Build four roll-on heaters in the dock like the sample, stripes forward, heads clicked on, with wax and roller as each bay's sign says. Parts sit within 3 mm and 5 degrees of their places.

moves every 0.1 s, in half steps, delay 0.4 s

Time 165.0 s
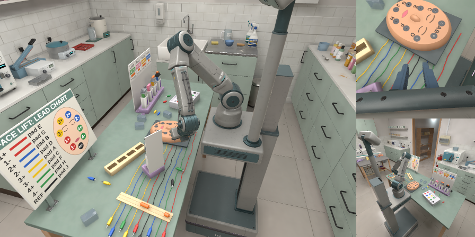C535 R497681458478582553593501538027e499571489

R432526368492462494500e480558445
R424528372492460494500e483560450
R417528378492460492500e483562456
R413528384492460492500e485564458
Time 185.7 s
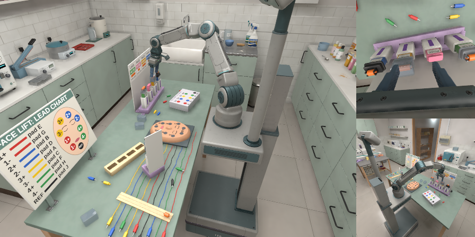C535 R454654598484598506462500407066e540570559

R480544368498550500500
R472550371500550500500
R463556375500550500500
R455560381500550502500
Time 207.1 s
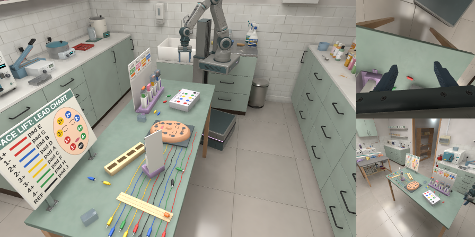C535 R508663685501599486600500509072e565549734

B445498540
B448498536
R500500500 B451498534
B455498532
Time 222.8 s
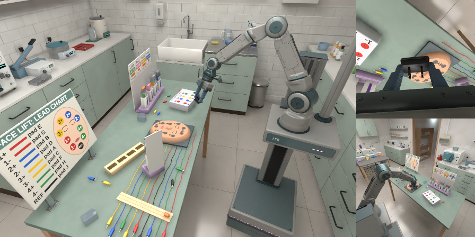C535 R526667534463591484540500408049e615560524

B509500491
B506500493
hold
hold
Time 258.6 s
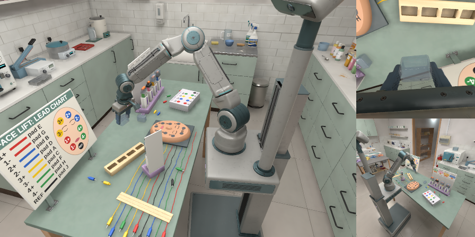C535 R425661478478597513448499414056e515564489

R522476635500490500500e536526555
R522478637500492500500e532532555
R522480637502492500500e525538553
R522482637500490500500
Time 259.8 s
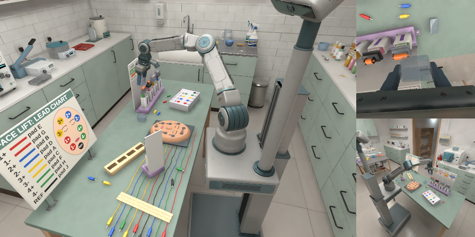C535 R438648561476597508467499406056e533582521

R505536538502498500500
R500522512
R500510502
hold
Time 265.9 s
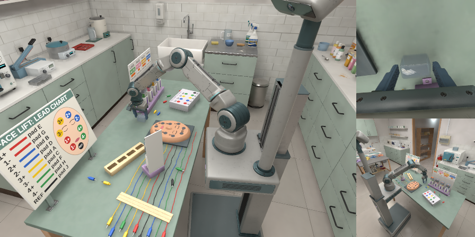C535 R436703537506598516405500532067e501592509

R500500500500500500460
R500500500500500500460
R500500500500500500490
R500500500500500500490
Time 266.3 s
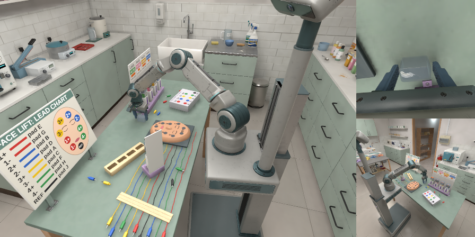C535 R435704537506598516405500532066e501594510

R500500500500500500490
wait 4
R502482500500498500500
R506460500500494500500
R522436497500478500500
R538422497500458500500
R546406507500438500500e584428504
R546396515498424498500e596434509
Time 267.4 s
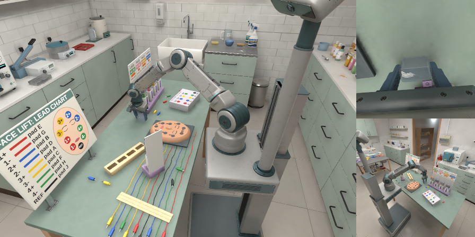C535 R435703537506598516405500531056e501593510

R541396527498418498500e594450513
R529400535498416498500e587466518
R513406548500414498500e573488526
R502412558500414498500e557508534
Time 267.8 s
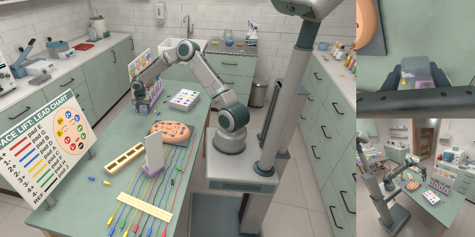C535 R441688537500598518400499506056e512581509

R488422570498414500500
R476432579498416500500
R462452587500422500500
R452474585500434500500
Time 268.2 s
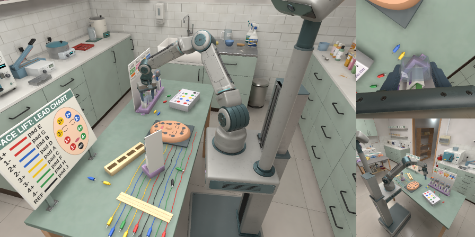C535 R447668544491598515414500450056e530573512

R458504565500456498500
R471522541502478500500
R486520518502492500500
hold
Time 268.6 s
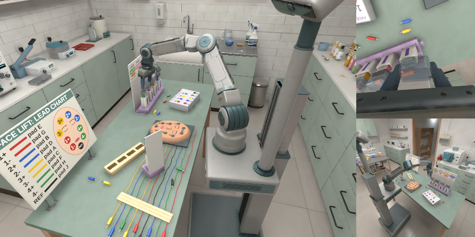C535 R443654559484598507455499411056e533582521

hold
hold
hold
R500510496
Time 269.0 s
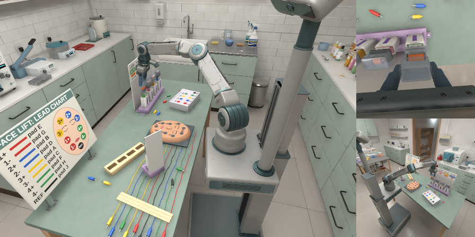C535 R437655569483598504474500403056e525593525

R500520494
R500526496e506510508
R500524498
R500524500
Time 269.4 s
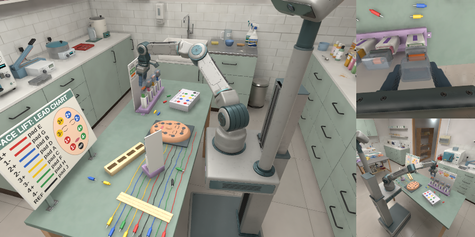C535 R437656569483599504475500403056e525593525

R500522500
R500520500
R500516500
R502516502
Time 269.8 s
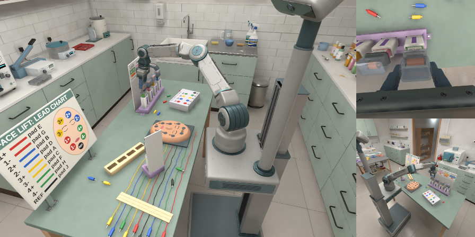C535 R437660568483599504475500403056e525594526

R500520502
hold
hold
hold
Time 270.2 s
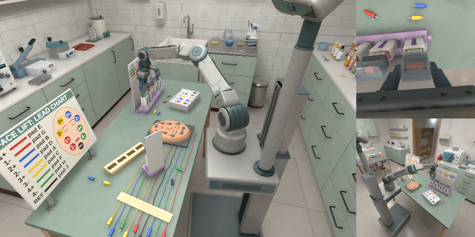C535 R437663568483598504475500403056e525595527

R500508502
R500498502
R498486502
R500474500
R500468498
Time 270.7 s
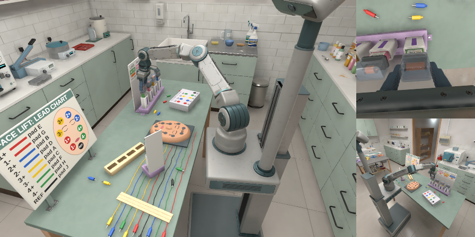C535 R437663568483598504475500403056e525595527

R500468498
R500472500
R500474500
R500484500
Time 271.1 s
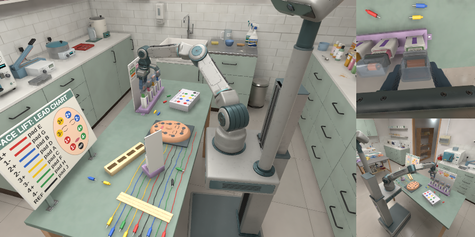C535 R437660568483599504474500403056e525594526

hold
hold
R502508498
R502518498
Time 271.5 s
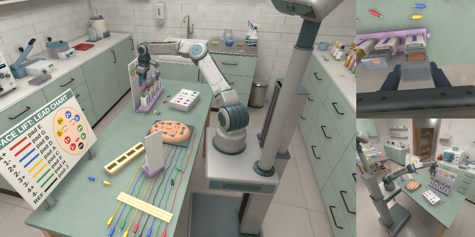C535 R437655569483598504474500403056e525592525

R502524500e508510508
R500524500e506512508
R502522500
R502522500
R500520500
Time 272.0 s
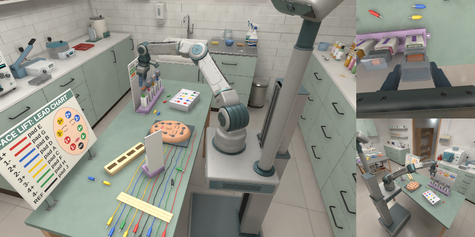C535 R437656568483599504475500403056e525592525

R500518500
R498514500
R500512500
R500514500
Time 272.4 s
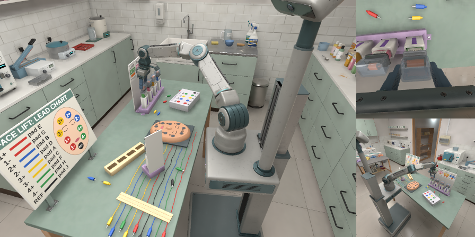C535 R437661568483599504475500403056e526594527

R500514500
hold
hold
R500500500
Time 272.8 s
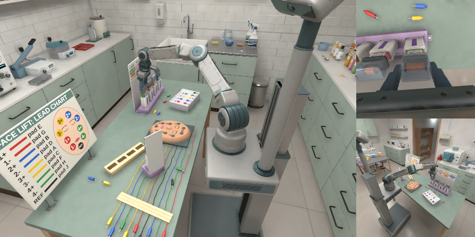C535 R437664568483599504474500403056e526595527

hold
hold
R500500500500500500510
hold
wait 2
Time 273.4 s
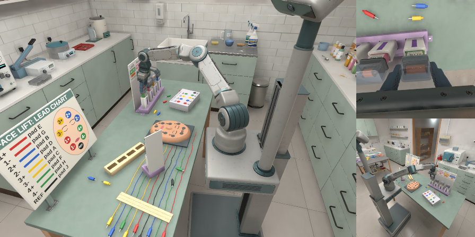C535 R437666568483599504474500403056e526596527

R500500500
hold
hold
R500482500
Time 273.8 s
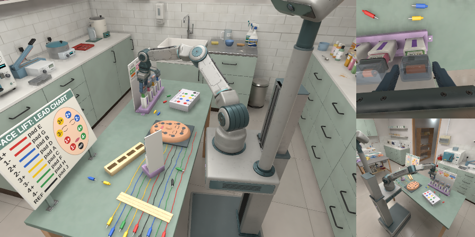C535 R437666568483599504474500403066e526596527

R500462500
R502452498
R508456494502500502500
R524454489502500510500e550462497
R544448483504500518500e588446496
R567442478509500530500e630428486
R579440474511500538540e655422472
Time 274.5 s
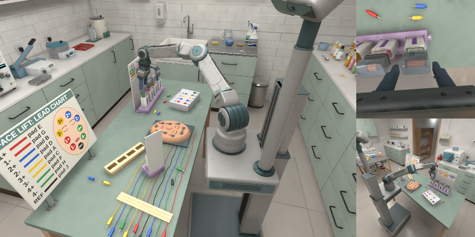C535 R437660568483599504475500403066e525594526

R581444474511500542540
R573452476509500538526
R556468482507498530500
R538478487505498520500
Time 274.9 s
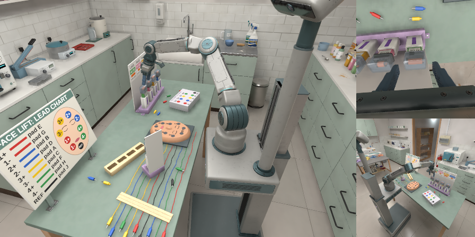C535 R445650566472596508475500403066e541583525

R520490495502500510500
R506496498500500504500
hold
hold
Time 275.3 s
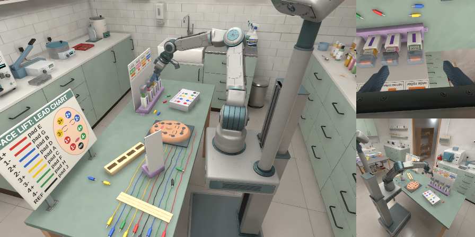C535 R460640561449585514474501403110e568572517

hold
hold
hold
hold
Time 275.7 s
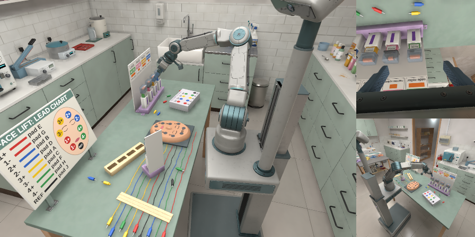C535 R462639560445582515474501403110e573572516

hold
hold
hold
hold
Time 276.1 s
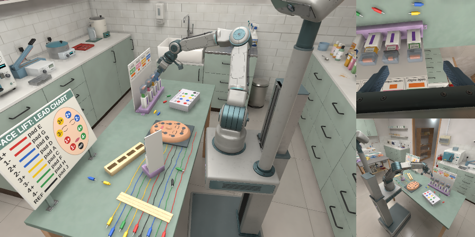C535 R462639560445582515475500403110e573572516

hold
hold
hold
hold
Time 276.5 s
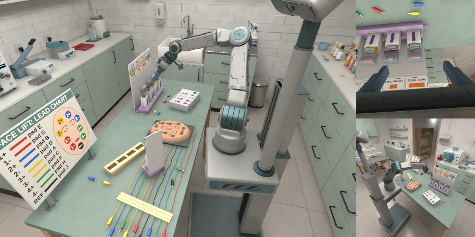C535 R462639560445582515475500403110e573572516

done
